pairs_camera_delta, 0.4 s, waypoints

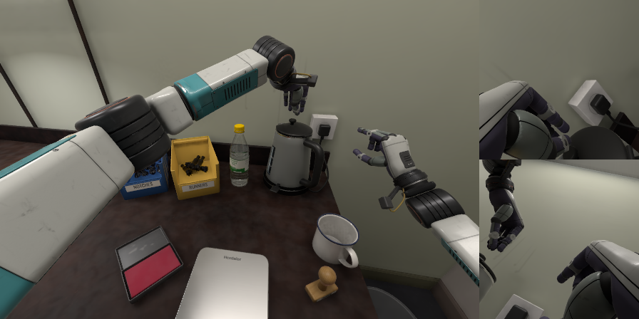R 350 -53 538, -32 -36 88, -7 -91 -40, 28, tips 15 15 122, 15 80 123, 6 36 87, -9 32 78, -19 32 71. L 182 -153 575, 21 67 72, -57 68 -47, 0, tips 15 -44 122, 21 -59 122, 4 -51 123, -12 -51 119, -28 -53 107. Camera 444, 0 -86 -51

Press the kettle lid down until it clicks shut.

R: position x=+0 y=+1 z=+1 rotation rx=+0.5 ry=+0.2 rz=+0.2 grip=+1 thumb thumb_x=+0 thumb_y=+0 thumb_z=+0 index index_x=+0 index_y=+0 index_z=+0 middle middle_x=+0 middle_y=+0 middle_z=+0 ring ring_x=+0 ring_y=+0 ring_z=+0 little little_x=+0 little_y=+0 little_z=+0 | L: position x=-4 y=+9 z=+17 rotation rx=+0.2 ry=-0.1 rz=+0.1 thumb thumb_x=-1 thumb_y=+0 thumb_z=+0 index index_x=+0 index_y=+0 index_z=+0 middle middle_x=+0 middle_y=+0 middle_z=+0 ring ring_x=+0 ring_y=+0 ring_z=+0 little little_x=+0 little_y=+0 little_z=+0
